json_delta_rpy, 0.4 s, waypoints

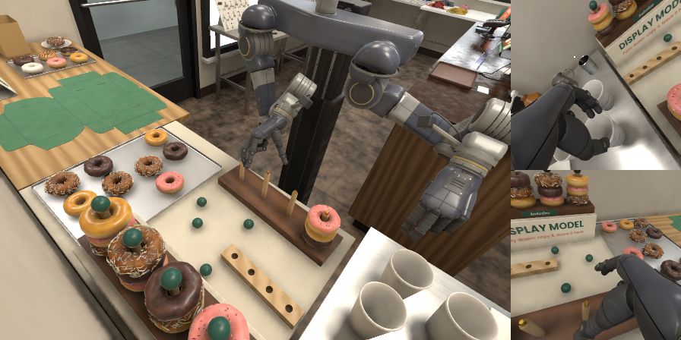R 366 95 170, 30 40 -87, 79 -61 0, 96, tips 15 -12 123, 24 104 125, 6 106 125, -10 40 66, -22 39 60. L 375 485 258, 0 -1 -100, -100 0 0, 39, tips 15 -20 125, 24 -74 125, 6 -74 125, -10 -40 66, -21 -39 59. Base. Camera 868 415 689, -60 -42 -68, -64 76 9

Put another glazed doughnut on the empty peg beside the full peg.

{"right": {"position": {"x": 6.6, "y": -146.8, "z": -25.9}, "rotation": {"roll": -0.1, "pitch": 0.0, "yaw": -0.5}, "thumb": {"thumb_x": 0.1, "thumb_y": 0.8, "thumb_z": 0.6}, "index": {"index_x": 0.1, "index_y": 1.6, "index_z": -0.2}, "middle": {"middle_x": -0.1, "middle_y": 0.2, "middle_z": 0.0}, "ring": {"ring_x": -0.1, "ring_y": 0.1, "ring_z": -0.4}, "little": {"little_x": 0.3, "little_y": 0.1, "little_z": 0.1}}, "left": {"position": {"x": 0.2, "y": -0.2, "z": 0.1}, "rotation": {"roll": 0.1, "pitch": 0.0, "yaw": 0.0}, "grip": 0.40, "thumb": {"thumb_x": 0.1, "thumb_y": -0.2, "thumb_z": 0.0}, "index": {"index_x": 0.0, "index_y": -0.1, "index_z": 0.0}, "middle": {"middle_x": 0.0, "middle_y": -0.1, "middle_z": 0.0}, "little": {"little_x": -0.5, "little_y": 0.0, "little_z": -0.6}}}
